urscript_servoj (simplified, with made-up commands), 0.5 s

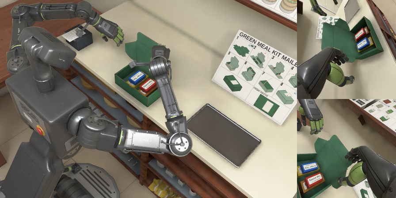R joints 68 47 -40 120 66 -69 22, 497 -113 1120, 36 25 -90, 69 58 44, 64, tips 15 7 124, 21 86 125, 4 86 125, -12 85 122, -28 87 109. L joints 102 57 -85 112 90 -60 -20, 496 174 1059, 37 15 -92, -34 94 2, 51, tips 15 -14 124, 21 -80 125, 4 -80 125, -13 -80 122, -27 -82 109. Torso joints 388. Base. Camera -323 -769 2084, 50 42 -76, 68 -73 5
right: servoj([1.1878, 0.8232, -0.6907, 2.0955, 1.1474, -1.2099, 0.3900])
right: rq_move(85)
right: set_thumb([0.015, 0.007, 0.124])
right: set_index([0.021, 0.086, 0.125])
right: set_middle([0.004, 0.086, 0.125])
right: set_ring([-0.012, 0.085, 0.122])
right: set_little([-0.028, 0.087, 0.109])
left: servoj([1.7813, 0.9984, -1.4915, 1.9569, 1.5788, -1.0543, -0.3449])
left: rq_move(120)
left: set_thumb([0.015, -0.014, 0.124])
left: set_index([0.021, -0.080, 0.125])
left: set_middle([0.004, -0.080, 0.125])
left: set_ring([-0.013, -0.080, 0.122])
left: set_little([-0.027, -0.082, 0.109])
set_torso([0.388])
set_base([0.000, 0.000, 0.0000])

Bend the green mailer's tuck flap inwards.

right: servoj([1.1390, 0.6698, -0.7915, 2.2280, 0.5436, -1.3278, 0.7969])
right: rq_move(100)
right: set_thumb([0.015, 0.010, 0.124])
right: set_index([0.021, 0.083, 0.125])
right: set_middle([0.004, 0.084, 0.125])
right: set_ring([-0.012, 0.084, 0.122])
right: set_little([-0.028, 0.086, 0.109])
left: servoj([1.7969, 0.9864, -1.4658, 1.8991, 1.6099, -1.0699, -0.3973])
left: rq_move(119)
left: set_index([0.021, -0.080, 0.126])
left: set_ring([-0.012, -0.080, 0.122])
